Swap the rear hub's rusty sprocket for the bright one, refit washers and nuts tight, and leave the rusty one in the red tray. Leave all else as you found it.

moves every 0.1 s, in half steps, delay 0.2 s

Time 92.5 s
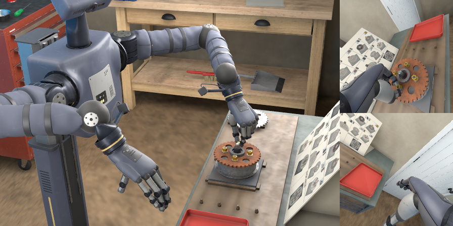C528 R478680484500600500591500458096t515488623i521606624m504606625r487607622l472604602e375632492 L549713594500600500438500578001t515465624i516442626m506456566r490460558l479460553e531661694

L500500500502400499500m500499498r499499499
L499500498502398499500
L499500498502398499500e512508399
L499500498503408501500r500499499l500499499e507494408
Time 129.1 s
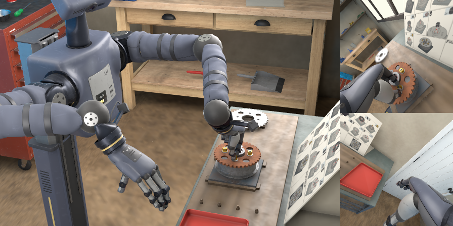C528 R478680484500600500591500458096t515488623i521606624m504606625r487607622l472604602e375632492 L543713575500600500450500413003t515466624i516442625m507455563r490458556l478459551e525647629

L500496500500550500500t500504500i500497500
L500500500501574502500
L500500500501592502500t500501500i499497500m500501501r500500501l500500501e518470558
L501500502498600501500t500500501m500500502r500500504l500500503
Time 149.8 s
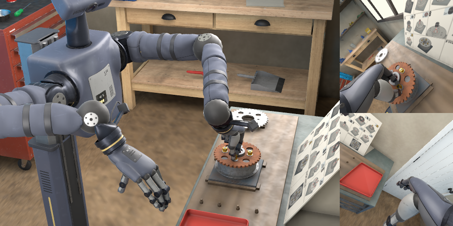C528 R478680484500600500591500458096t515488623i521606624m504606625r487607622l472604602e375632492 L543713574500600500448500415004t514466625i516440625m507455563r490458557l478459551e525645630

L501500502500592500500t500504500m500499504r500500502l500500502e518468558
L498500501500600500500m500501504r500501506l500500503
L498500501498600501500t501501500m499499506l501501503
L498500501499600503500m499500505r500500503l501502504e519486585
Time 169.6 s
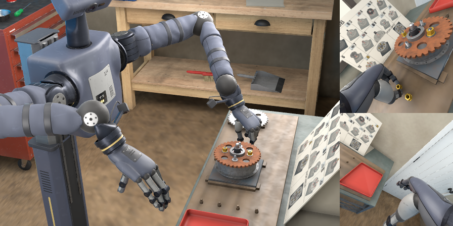C528 R478679484500600500591500458096t515488623i521606624m504606625r487607622l472604602e375633492 L558733619499600500429499570008t515469624i515437625m507455563r490457556l478459551e524652708

L492442492501536502500m500501507r500501505l500501504
L492434486500552500500m500500504r500501504l501502504
L490434482500560500500m500500503r500500506l501501504
L486438478500562500500m499500502r500501505l501501504e501508502
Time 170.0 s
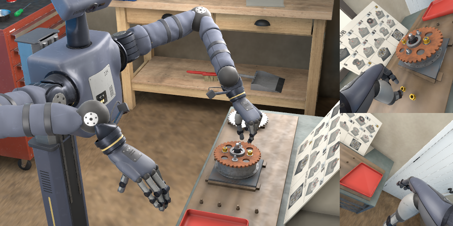C528 R478679484500600500591500458096t515488623i521606624m504606625r487607622l472604602e375633492 L557723618499600501444499583008t515470624i515436625m507457568r490459560l478460555e522645710

L482444473500566500500r500500504l500499503e509526492
L475450467501574502500m500500502r500500502l500500501
L468452455499582503500m500500502l500500501
L461464443498586501500m500500502
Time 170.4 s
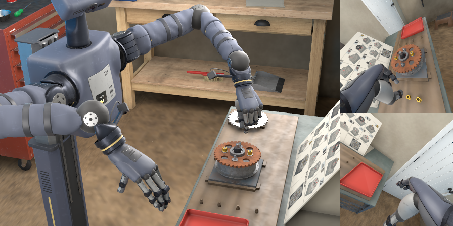C528 R478679485500600500591500458096t515488623i521606624m504606625r487607622l472604602e375633492 L553708612500600501496499600009t515470624i515436625m506457570r490460565l478461559e524647707

L456480436500586500500m500500502
L455492434500584500500m500500502e535504398
L455500434500578500500m500499502
L460508441500564500500
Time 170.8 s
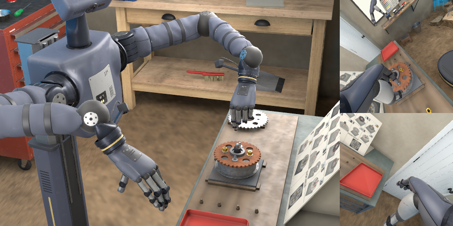C528 R478679484500600500591500458096t515488623i521606624m504606625r487607622l472604602e375633492 L544703599500600500556500583009t515470624i515436625m506457573r490460566l478461560e532649689

L466516451500552500500
L478526468500534500500
L487534486500520500500
L497532497
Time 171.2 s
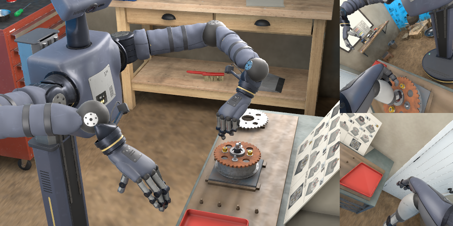C528 R478680484500600500591500458096t515488623i521606624m504606625r487607622l472604602e375633492 L536706588500600500584500554009t515470624i515436625m506457574r490460566l478461560e535653672

L500526500e501506493
L500518500
L500510500
L500504500
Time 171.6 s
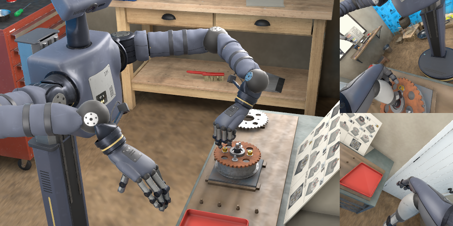C528 R478679484500600500591500458096t515488623i521606624m504606625r487607622l472604602e375632492 L536712587500600500586500551009t515470624i515436625m506457574r490460566l478461560e535655670

hold
hold
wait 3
L500504500t499495500i500505500
L498506501
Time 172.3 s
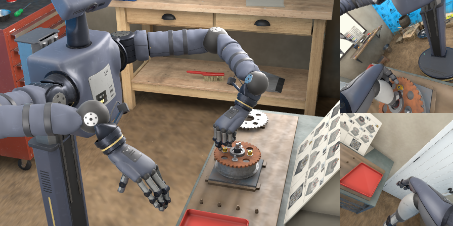C528 R478679484500600500591500458096t515488623i521606624m504606625r487607622l472604602e375632492 L536713587500600500586500551009t515470624i515436625m506457574r490460566l478461560e535655670

Lt500495500i501505500
L500502500500494500500t501500500i500506500
L500500500500472500500t500498499i500502499
L500500500500448500500t501493498i501506498m500500499r500500499l501500499
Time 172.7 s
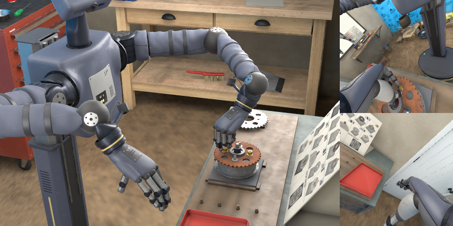C528 R478679484500600500591500458096t515488623i521606624m504606625r487607622l472604602e375632492 L536713587500600500585500553003t515467625i516441626m506456574r490460566l478461560e535656671

L501502502500422500500t501486496i502510496m500500497r500500497l501500497e491476567
L501500502500406500500t502486496i502511496
L501498502498412501500i502512496m500500497r500500497l501500497e485444552
L500500500497424499500t502487496i502514495m500500497r500500497l501499497
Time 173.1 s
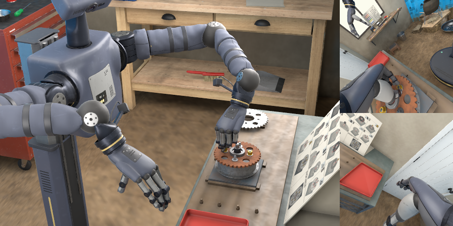C528 R478679485500600500591500458096t515488623i521606624m504606625r487607622l472604602e375632492 L536713587500600501546499589001t514465624i516441625m506456572r490460563l479461557e534651682

L500500500499432498500m500500497
L500500500500438500500m500500497r500500497l500500498e485428491
L499500503501442502500m500500497r500500497l500500498e487440486
L499500503501444502500e496480495
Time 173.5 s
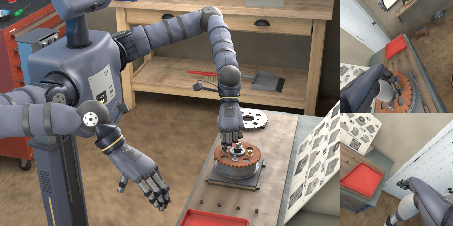C528 R478679484500600500591500458096t515488623i521606624m504606625r487607622l472604602e375632492 L536713587500600500490500600001t514465624i516441625m507456568r490460560l479461554e530637685

L498502501500444500500m500500497r500499498l500499498e505520502
L499502503500432500500e512546497
L501500502500418500500t503487496m500500497
L503500501500406500500m500499498r499499499l500499499
